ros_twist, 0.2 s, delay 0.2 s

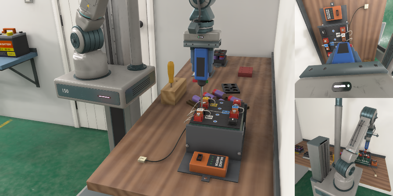R 137 517 285, 1 1 -100, 7 -100 -1, 42. Base. Camera 1021 777 583, -81 -43 -40, -45 89 -6

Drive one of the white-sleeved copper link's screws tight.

twist: {linear: {x: 0.017, y: 0.004, z: 0.058}, angular: {x: -0.02, y: -0.01, z: -0.02}}
gripper: {position: 0.032}
cmd_vel: {linear: {x: 0.000, y: 0.000}, angular: {z: 0.00}}
